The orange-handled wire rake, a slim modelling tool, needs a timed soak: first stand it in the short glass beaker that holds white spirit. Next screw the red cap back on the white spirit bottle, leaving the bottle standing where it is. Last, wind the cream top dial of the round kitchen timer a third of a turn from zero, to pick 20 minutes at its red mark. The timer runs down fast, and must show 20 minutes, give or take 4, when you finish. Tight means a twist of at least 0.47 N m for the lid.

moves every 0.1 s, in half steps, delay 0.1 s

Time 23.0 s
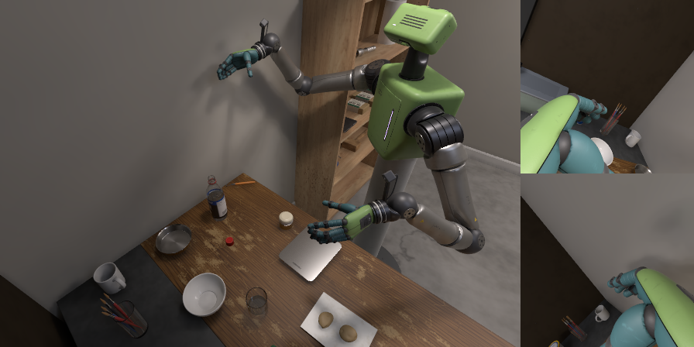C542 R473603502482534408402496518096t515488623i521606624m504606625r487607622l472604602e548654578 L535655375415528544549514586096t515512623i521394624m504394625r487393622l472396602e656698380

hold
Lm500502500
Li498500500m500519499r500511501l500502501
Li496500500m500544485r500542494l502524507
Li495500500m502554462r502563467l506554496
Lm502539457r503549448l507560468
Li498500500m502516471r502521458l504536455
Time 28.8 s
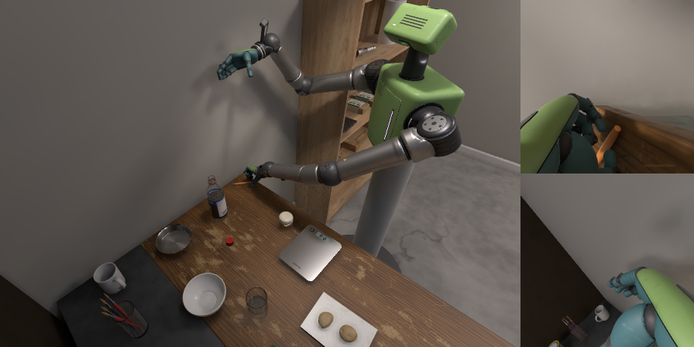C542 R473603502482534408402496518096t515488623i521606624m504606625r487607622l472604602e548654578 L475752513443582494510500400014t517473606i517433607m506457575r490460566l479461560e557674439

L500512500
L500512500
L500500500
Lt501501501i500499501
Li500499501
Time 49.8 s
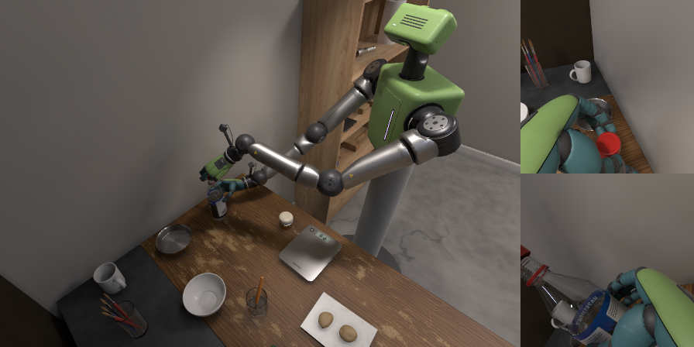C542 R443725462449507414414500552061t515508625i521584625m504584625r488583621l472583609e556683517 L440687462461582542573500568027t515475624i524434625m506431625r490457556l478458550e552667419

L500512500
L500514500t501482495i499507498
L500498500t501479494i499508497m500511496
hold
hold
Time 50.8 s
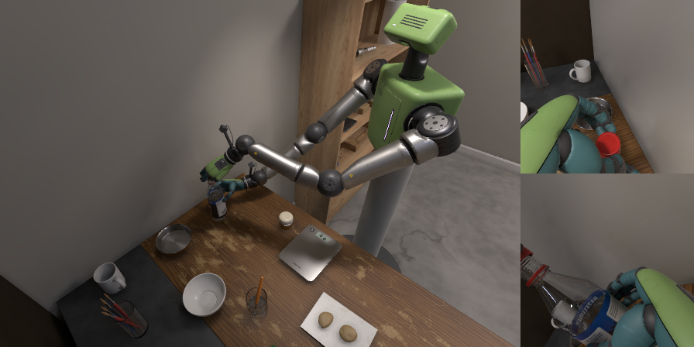C542 R443726463449507414414500552061t515508625i521584625m504584625r488583621l472583609e556683517 L440688462461582542573500568027t515475624i524434624m507431625r490457556l478458550e552668419

Rt500525497i500487499r499496500 L501498498
L501502498
L501506498
L500510500
L500512500
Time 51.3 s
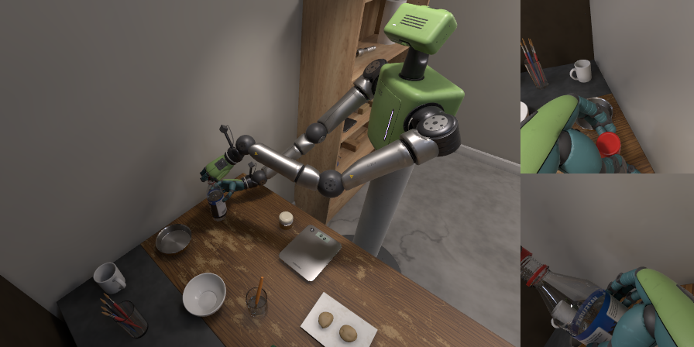C542 R443725462449507414414500551061t515508625i521584625m504584625r487583621l472583609e556683517 L441688462461582542573500568027t514475624i523434625m507431626r490457556l478458550e552668418

L500512500
L500510500
L500510500
L500510500
L500510500
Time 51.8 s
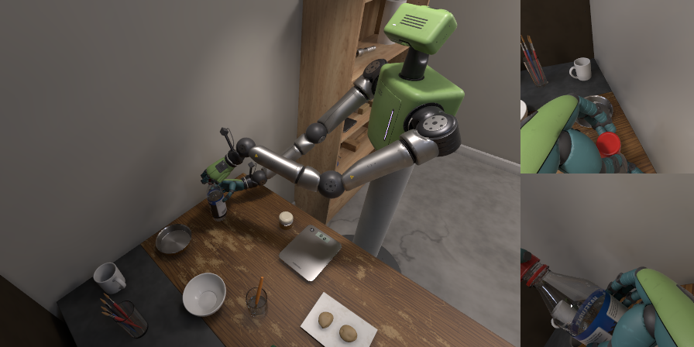C542 R443725462449507414414500551061t515508625i521584625m504584625r487583621l472583609e556683517 L441691462461582542573500568027t514475624i523434625m507431626r490457556l478458550e553669419

L498508499
L500500500t501481494i499508498m499511496
Lt501480494m499512496
hold
hold
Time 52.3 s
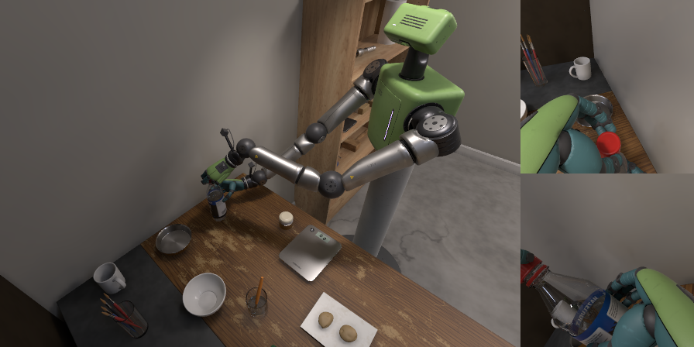C542 R443725462449507414414500551061t515508625i521584625m504584625r487583622l472583609e556683517 L441692462461582542573500568027t515474624i523434625m507431625r490457556l478458550e553669419

L498500499
hold
L498500499500504500500t501484496i499506499m499510497
L498500499500522500500t500485496
L497500497500540500500t500486497i499505499m500509497
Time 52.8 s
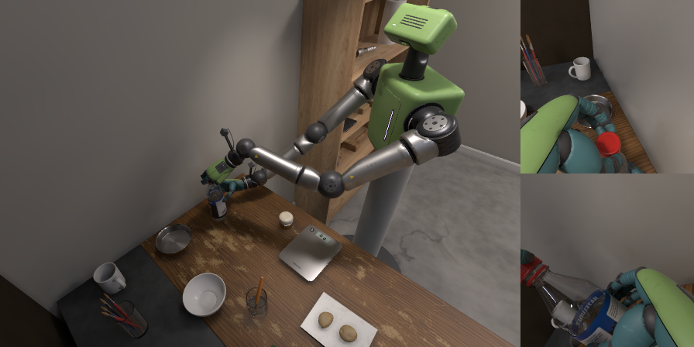C542 R443725463449507414414500551061t515508625i521584625m504584625r487583622l472583609e556683517 L441692462462582542574500567027t515474624i523434625m506431625r490457556l478458550e553669419

L495500496500548500500t500485496i499506498
L496500498502550501500t500483496m500510497
L496500498502550501500t500481495i499507498
L496500498502548501500t500485496i500506498m500508497
L496498498500530500500t500495499i500502500m500503499
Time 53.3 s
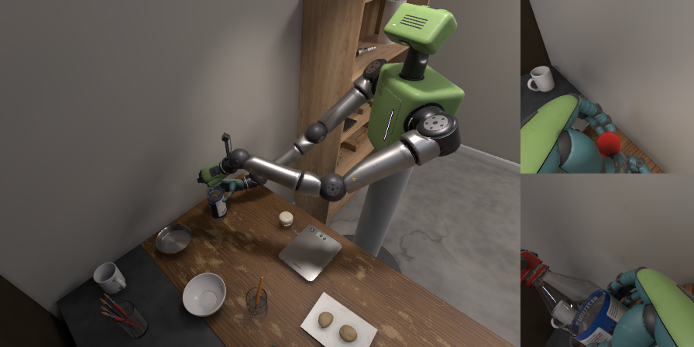C542 R443725462449507415414500552061t515508625i521584625m504584625r487583622l472583609e556683517 L441692462483582554595500530027t515475624i523434625m506431625r490457556l478458550e552666413

L500498500500512500500t500501500i500499500m500499500
Lt500501500i500499500
Lt500502500i500498500m500498500
Lt500502500i500497500m500497500
Lt500505500i500494500m500495500r500501501l500501501
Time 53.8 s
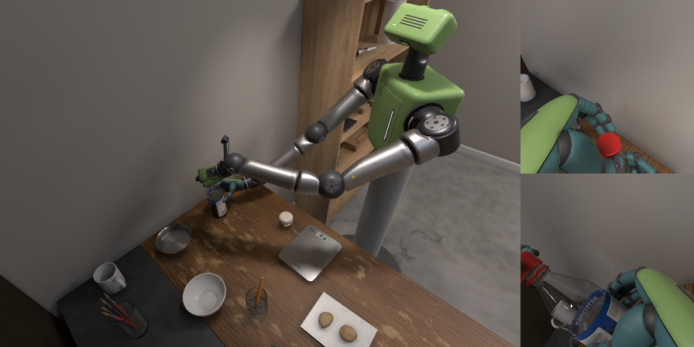C542 R443725462449507415414500552061t515508625i521584625m504584625r487583622l472583609e556683517 L441692462491582556599500517031t515477625i523432625m507430626r490457556l478458550e551663413

Lr500501502l501503503
Li500496500r500502506l500501504
Lr500501504l501501503
L500502500500496500500l501500505
Rm500495500r501496500 L503504499502472501500r500502503
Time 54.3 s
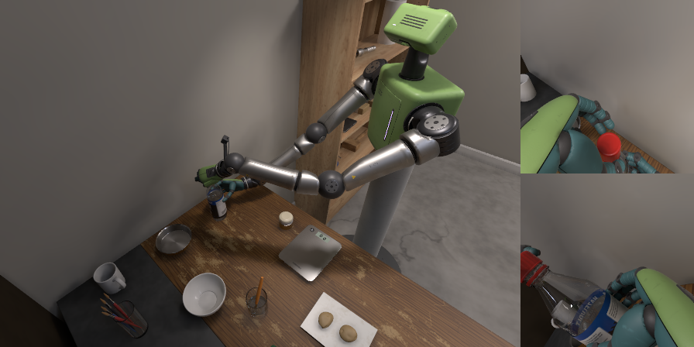C542 R443726462449507414414500551061t515508625i521584625m504584625r487583622l472583609e556683517 L441692462491582556599500517042t515482625i523425625m507425626r490459561l478460554e551663413

L506504496504444502500r500502503l500500504
L508504497505430503500r500501503l500500502
L508502502506424505500
L506502505506424505500r500499501
L506502507506422505500r500499501e496502566
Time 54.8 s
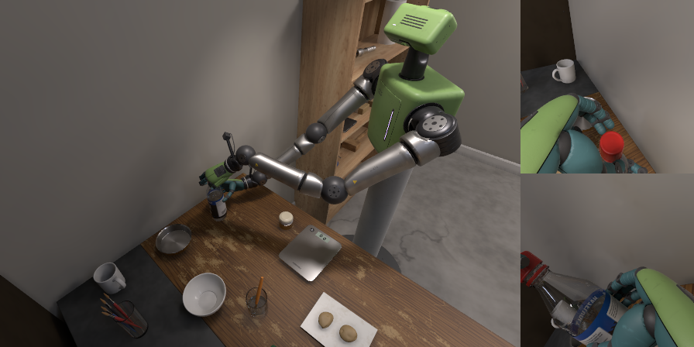C542 R443726462449507414414500551061t515508625i521584625m504584626r488583622l472583609e556683517 L441693461463579548579500561042t515482625i523425625m507425626r490461564l478461559e555672415

L507504510504422506500r500499501e481472564
L506504511501426507500t500498500i500501500m500502500r500500501e470444565
L502500505500448504500t500495500i500504500m500506500e477450549
Lt500495500
L501500498t499495500i500504500m500506500
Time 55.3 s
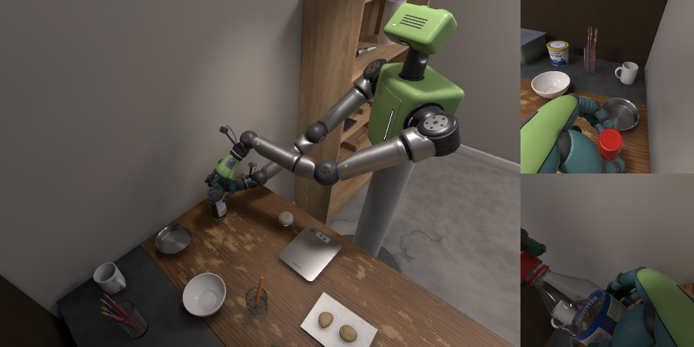C542 R443726463449507414414500551061t515508625i521584625m504584626r488583622l472583609e556683517 L441692462435574517526500597038t515480625i523427625m507427626r490460566l479461559e551665431

L500500500500500500500t499495500i500504501m500506500
Lt499500500m500501500
Li500505500
Li500507499
Lt501494499i500503499m500504499
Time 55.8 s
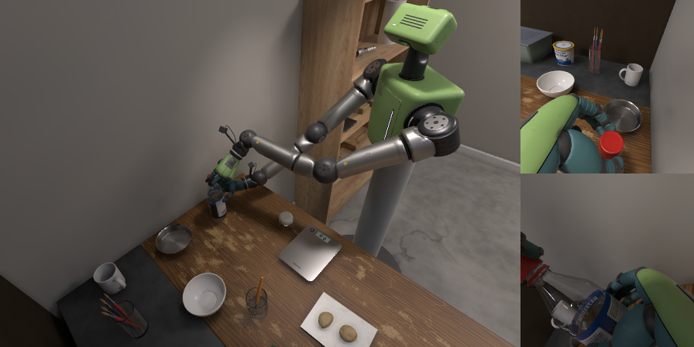C542 R443726462449507415414500552061t515508625i521584625m504584626r488583622l472583609e556683517 L441692462435574516524500597032t515478625i524432626m507431626r490460566l479461559e551665432

Lt501485497i499505499m499507498r500499498l500500499
L500500500500502500500t502482496i499506498m499508497r500500497l501500497
L497500497500520500500t501483496i499507498r500500497e500504458
L496498494500544500500i499508498r500500497l501499497e505514417
L495498491502558501500r500500497e513518405
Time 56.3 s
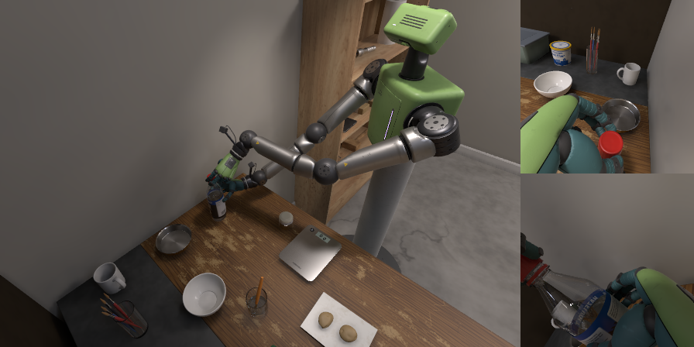C542 R443725463449507415414500552061t515508625i521584625m504584626r488583622l472583609e556683517 L441693462436574520530500595028t515476624i524434626m506432625r490460563l479461557e551665428

L496498494502564501500t501481495i499509497m500509497r500500497l500500498
L495496496502564501500t501479494i499510497r500500497l500500498
L495496496502562501500t501478494m500510496l500500498
L495496496502562501500r500499498l500499498
L494496495501562503500r499499498l500499498
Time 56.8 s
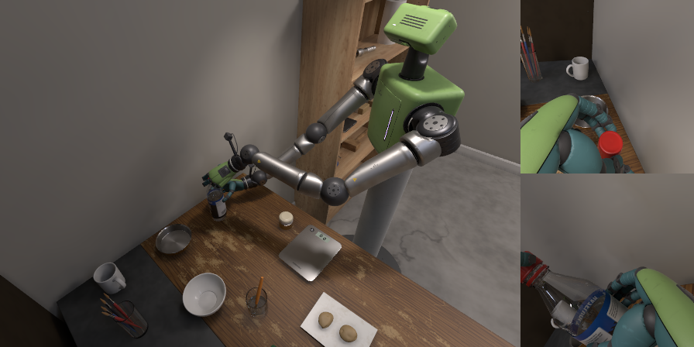C542 R443726462449507415414500552061t515508625i521584625m504584626r488583622l472583609e556683517 L441693461457575551576499565027t515476624i524434625m506432625r491460559l479460553e554668408

Rt502525497m501494499 L493496497501560503500
L493494497502556501500
L495494497501544503500t501489498i499505499m500505499
L496494500501522503500t500499500i500501500m500501500r500500501l500500501
Lt500501500i500499500m500499500
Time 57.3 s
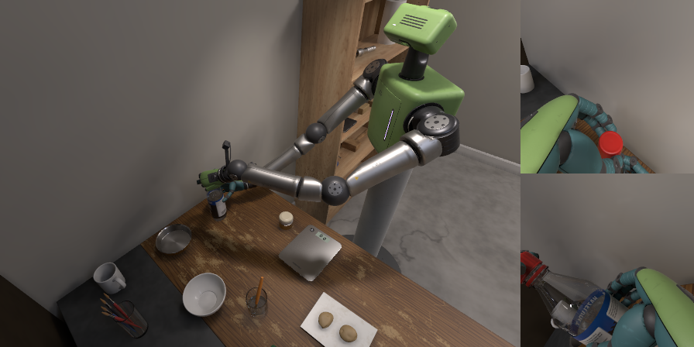C542 R443726462449507415414500552061t515508625i521584625m505584625r488583622l472583609e556683517 L441694461487575565598499520028t515476624i524434625m506432625r490459557l478459552e552661404

Lt500501500i500499500m500498500
L501496498502500501500t500501500i500498500m500498500
Lt500502500i500497500m500497500
Lt500505500i500493500m500495500r500500502l500500502
Lt500503500l500500503
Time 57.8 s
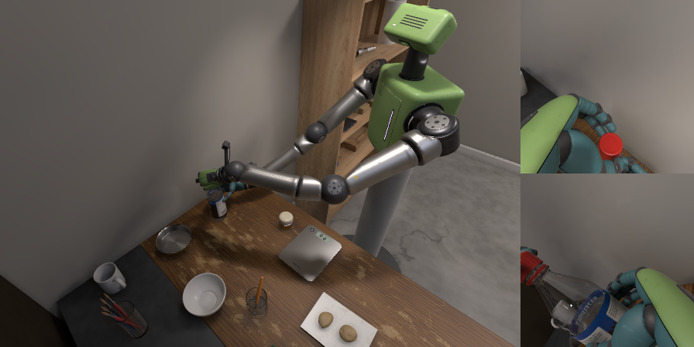C542 R443726462449507415414500552061t516508625i521584625m505584625r488583622l472583609e556683517 L441692461488574566599500517034t515479625i524431626m506429625r490459558l478459553e551661405

Lr500501506l501502505
L500502500l501502503
Lr500500504l500500502
Lr500500502l500500502
L502502501498488499500r500500502
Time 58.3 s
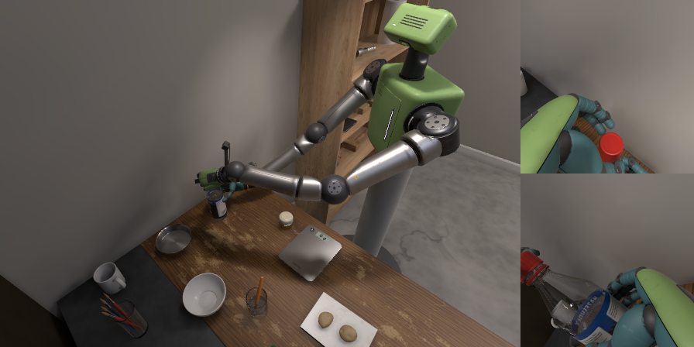C542 R443726462449507414414500551061t516508625i521584625m505584625r488583622l472583609e556683517 L441693461488574566599500517042t514482625i524425626m506425626r490460564l478461558e551661405

L504502502498466499500
L506500501500450500500
L507500503500440500500
L508502506499430497500
L506500507500424500500
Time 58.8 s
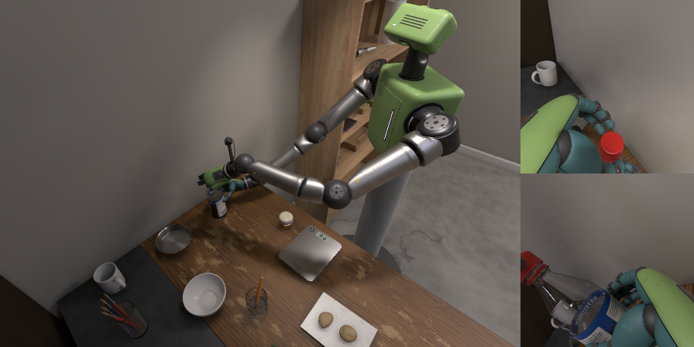C542 R443726462449507414414500551061t516508625i521584625m505584625r488583622l472583609e556683517 L441693461468575558587500549042t515482625i524425626m506425626r490460566l478461559e554665403

L506500507500420500500
L505502509500422500500
L506504511499424497500t500498500i500502500m500501500e476462605
L505502509499444497500t500494500i500506500m500505500e477454579
L501498503t500493500i500506500e488472536
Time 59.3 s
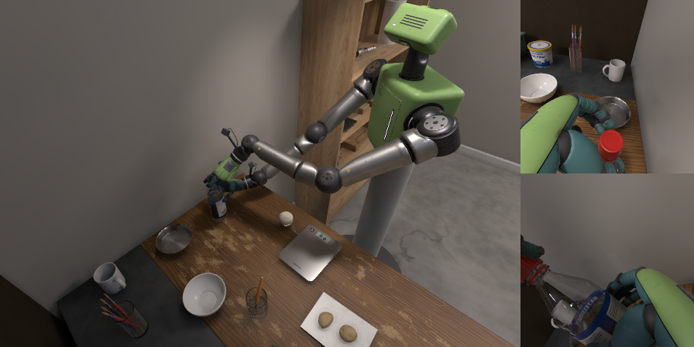C542 R443726462449507415414500552061t516508625i521584625m505584625r488583622l472583609e556683517 L441693462437574524535499594041t515482625i524426626m506425626r490460566l478461559e551665425

Lt500494500i500506500m500505500
Lt500494500i500506500m500505500
Lt500498499i500502499m500501499
L500500500500498500500t501490497i499504498m500504498r500500499l501500499
Lt502482495i498507498m500507497r500500497l501500497
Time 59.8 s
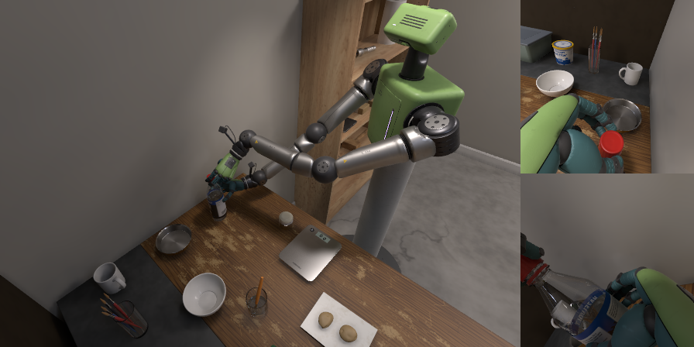C542 R443726462449507414414500552061t516508625i521584625m505584625r488583622l472583609e556683517 L441693462435574517525500597030t515477625i524433626m506431626r490460566l478461559e549662429

L500500500500500500500t502478494i498510498m500510497
L499498497500520500500r500500497l501500497e500502458
L498498495500544500500t502480494r500500497e504508414
L496498489500558500500i499510497r500500497l500500498e512512402
L497496492502562501500r500500497l500500498e515512410
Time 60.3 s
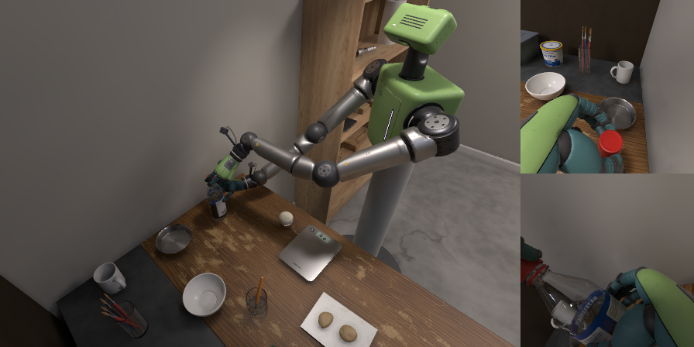C542 R443726462449507415414500552061t516508625i521584625m505584625r488583622l472583609e556683517 L441693461438575526538500592027t515474624i523433626m506431625r490460562l479461555e549662421

L495496496502562501500e515504423
L495496496501562503500r500499497l500499498e513498438
L495496496501564503500e509494451
L494496495502564501500
L493494497502560501500r500499499l500499499
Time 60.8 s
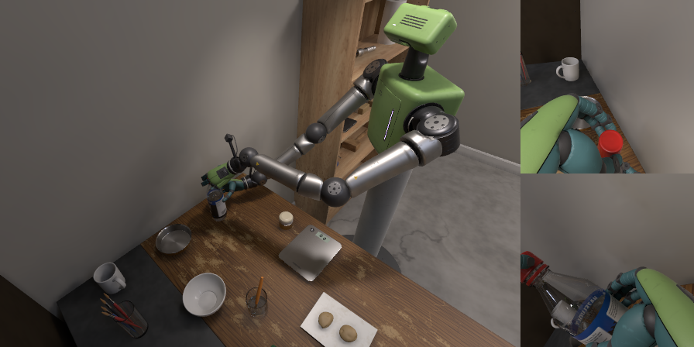C542 R443726462449507415414500552061t516508625i521584625m505584625r488583622l472583609e556683517 L441694461463575555582500557027t515474624i524433625m506431625r490460558l479460552e553663403

L493494497501554503500
L494494499503544503500
L496494500503524503500r499499499l500499499
hold
L501494498500502500500
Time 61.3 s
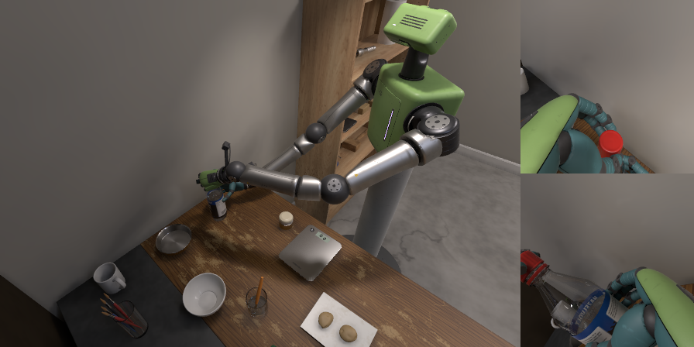C542 R443725462448507415414500552061t516508625i521584625m505584625r488583622l472583609e556683517 L441694461488574566598500518027t515474624i524433625m506431625r490459557l478458551e551658403

Rt499525497m499494500
L500496500
L500500500
hold
hold
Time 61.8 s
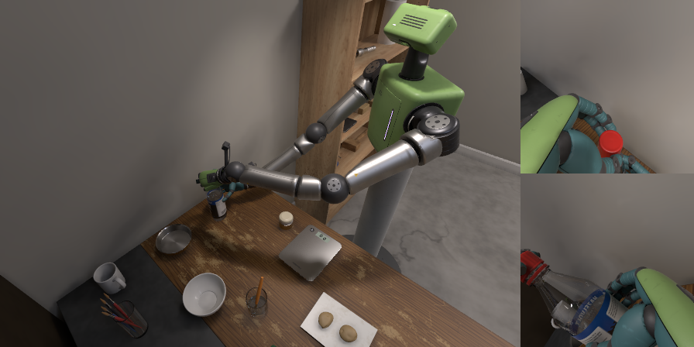C542 R443725462449507415414500552061t516508625i521584625m504584626r488583622l472583609e556683517 L441694461489574566599500517027t515474624i524433625m506431625r490458556l478458551e551658403

hold
Lt501485496i499508498m500507497r500499500
Lt500495499i500503499m500502499
Lt500501500i500499500m500499500r500501500
Lt500501500i500499500m500499500r500501500
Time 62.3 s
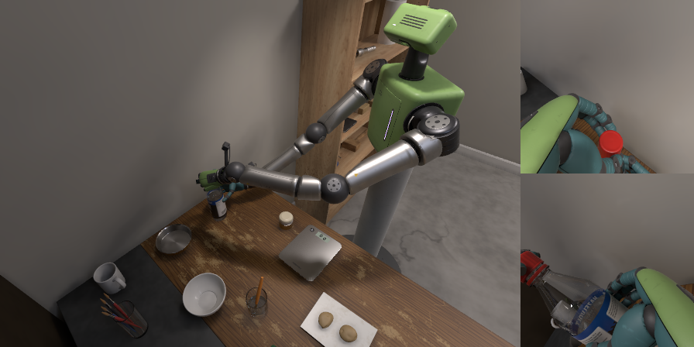C542 R443726462449507415414500552061t516508625i521584625m504584626r488583622l472583609e556683517 L441694461489574566599500517028t515475624i524433625m506431625r490458556l478458551e551658403

Lt500501500i500498500m500498500
Lt501501500i500498500m500497500
Lt501505500i500494500m500495500r500500501l500501501
Lr500502503l501503503
Lt500503500r500501506l501503504
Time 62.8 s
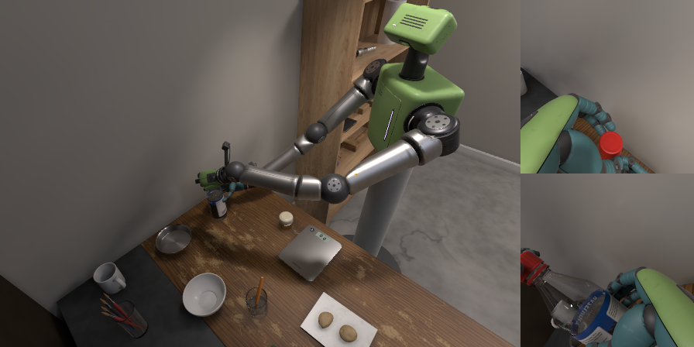C542 R443726462449507414414500552061t516508625i521584625m504584626r488583622l472583609e556683517 L441693461489574566599500517036t515479624i524428625m506427625r490459556l478458551e551658403

Lr500501504l501501505
L502502501500496500500r500500503l500500503
L504502500498478499500r500500502l501501503e509518491
L504500500498460499500r500500502e514526489
L504498500500450500500r500500502l500500502e512524497
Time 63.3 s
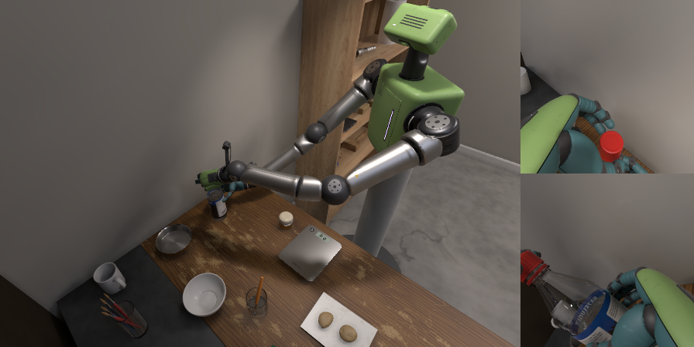C542 R443726462449507414414500551061t516508625i521584625m504584626r488583622l472583609e556683517 L441694461484575565597500524042t515482624i524425625m506425625r490460563l478461557e552660402

L505500503500438500500r500500502
L506500505500428500500r500500502e498516537
L506500507500424500500l501500501e488508559
L505500509500422500500e483498585
L507502510499422497500e480486605
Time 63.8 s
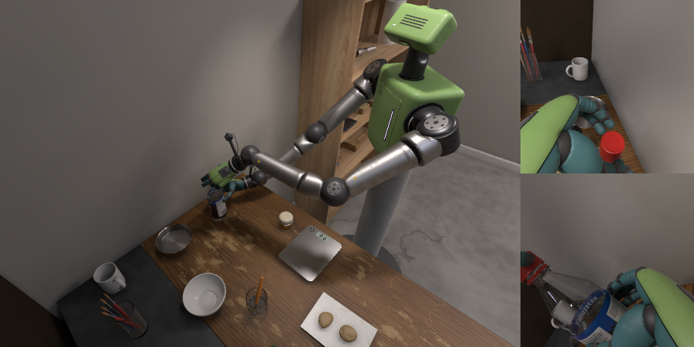C542 R443726462449507414414500551061t516508625i521584625m504584626r488583622l472583609e556683517 L441693461451574545568500574042t515482624i524425625m506425625r490460566l478461559e552665408

L504502511499426497500t500497500i500503500m500502500e476462610
L504502506498454499500t500495500i500505500m500505500e483462571
Rt499525497m501494499 L502498501t500495500i500505500
Lt500495500i500505500m500505500
Lt500496500i500505500m500505500
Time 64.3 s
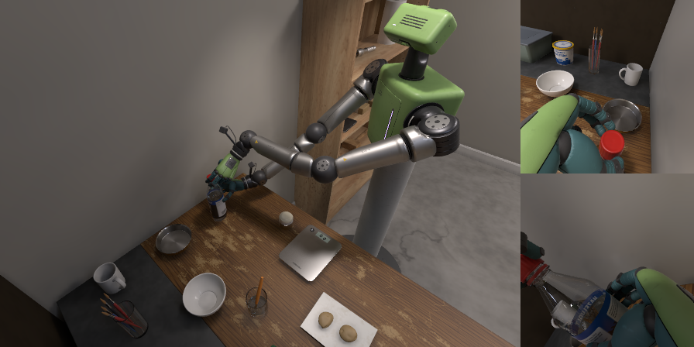C542 R443726462449507414414500551061t515508625i521584625m504584626r488583622l472583609e556683517 L442693461435574516525500597034t515478624i524429625m506429625r490460566l479461560e548660427

Lt500501500i500503500m500505500
Lt500496499m500501499
Lt501487497i499505498m500503498r500499498l500499498
Lt502479494i499508497m500506497r500500497l500500497
Lt502478494i499510497m500508497r500500497l501500497
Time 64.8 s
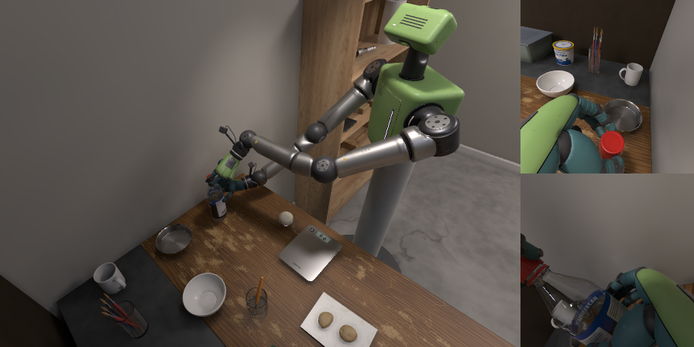C542 R443726462449507414414500551061t515508625i521584625m504584626r488583622l472583609e556683517 L442693461435574516525500597029t515476624i524432626m506432625r490460565l479461559e548660427

L500500500500504500500t502480495r500500497l501499497
L497500497500524500500r500500497l501499497
L496498494502548501500r500500497
L495498491502558501500r500500497l500500498
L494498493499562502500e514506416
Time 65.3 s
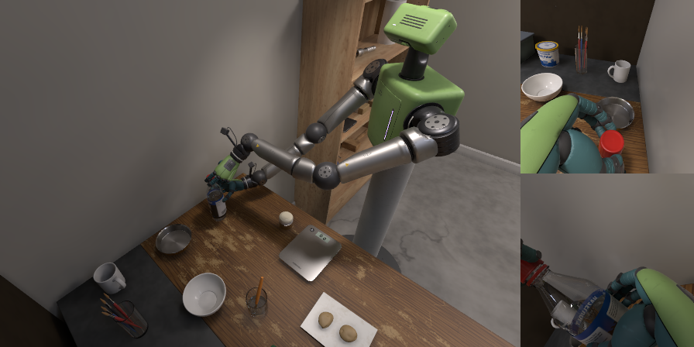C542 R443726462449507415414500552061t515508625i521584625m504584626r488583622l472583609e556683517 L441693461440574528542500591028t515475624i524432625m506432624r490460560l479460554e549662419

L494498495499564502500r500499498l500500498e513496424
L494496493502562501500e511490439
L494496495502562501500e506482454
L493496497502562501500m500508498r499499499l500499499e499476469
L493496497502556501500e493476486
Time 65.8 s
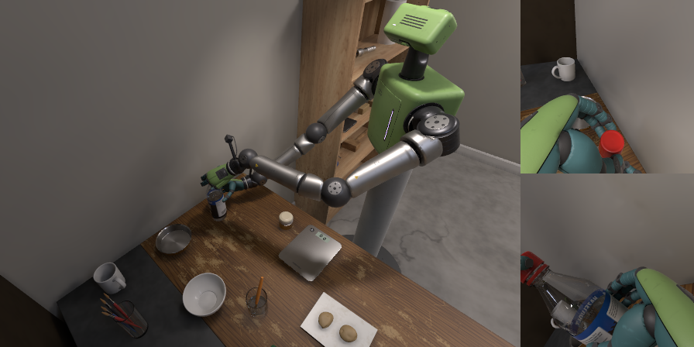C542 R443726462449507415414500552061t515508625i521584625m504584626r488583622l472583609e556683517 L441694461465575556585499553028t515475624i524432625m506432624r490459558l479460552e552661401

L493496497501550503500
L495496497501538503500r500499499l500499499
L497494501501520503500
hold
hold
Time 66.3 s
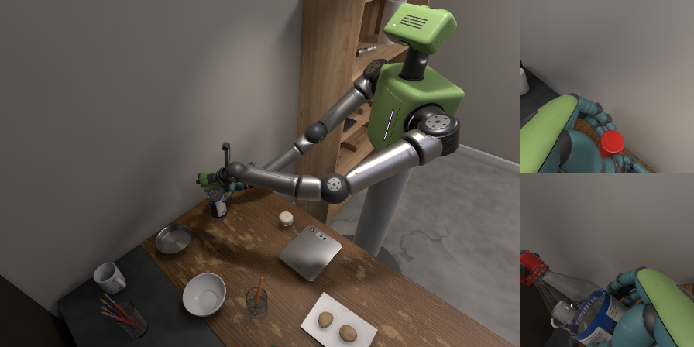C542 R443726462449507415414500552061t515508625i521584625m504584626r488583622l472583609e556683517 L441694461488575566598500518028t515475624i524432625m506432625r490458556l478458551e550657402

hold
L500500500
hold
hold
hold
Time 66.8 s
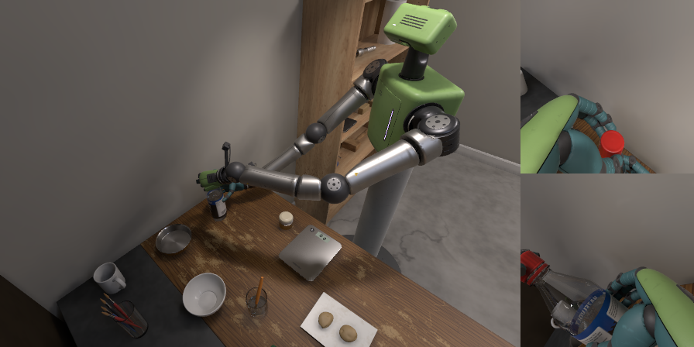C542 R443726462448507415414500552061t516508625i521584625m504584626r488583622l472583609e556683517 L441694461488574566598500517028t515475624i524432625m506432625r490458556l478458551e551657402

Lt501487497i499507499m500505499r500499500
Lt500497500i500502500m500501500r500499500
Lt500501500i500499500m500499500r500501500
Lt500501500i500498500m500499500r500501500
Lt500501500i500498500m500498500
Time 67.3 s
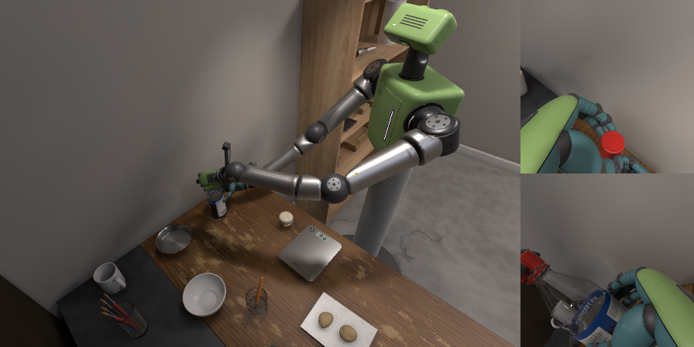C542 R443726462449507415414500552061t516508625i521584625m504584626r488583622l472583609e556683517 L441693461488574566598500517031t515478625i524431626m506431625r490458556l478458550e550657402

Lt500501500i500497500m500497500
Lt501505500i500495500m500494500r500501502l500501501
Lt501505499i500495500r500503503l500501503
Lt500503500r500501506l501502506
hold
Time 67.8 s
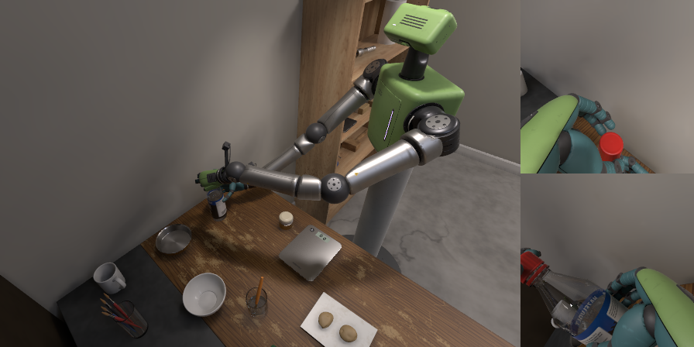C542 R443726462449507414414500551061t515508625i521584625m504584626r488583622l472583609e556683517 L441693461488574566599500517041t515482625i524426626m506425625r490460558l478459552e551657402

L502502501500494500500r500500503l500500502
L504502500499474497500r500500502l500500502e509516489
L504500500499458497500r500500502e514524489
L505498503500448500500r500500502
L507500503500436500500r500500502l500500502
